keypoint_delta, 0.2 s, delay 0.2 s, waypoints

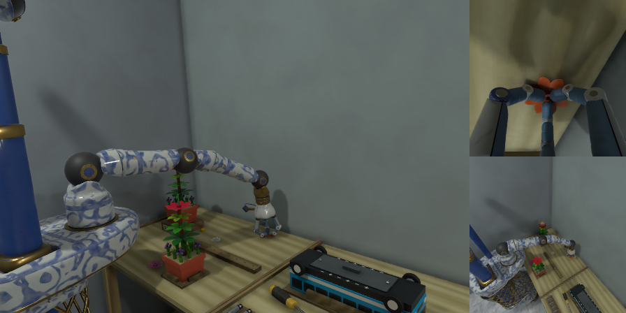R 105 595 1345, 10 99 6, 86 -12 50, 10, tips 0 -13 132, 11 7 132, -11 6 132. Base. Camera 599, -1 18 98, 100 6 0

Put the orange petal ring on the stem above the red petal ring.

R493468495510499503493501493t500502499i495497497m505498497 B500500500
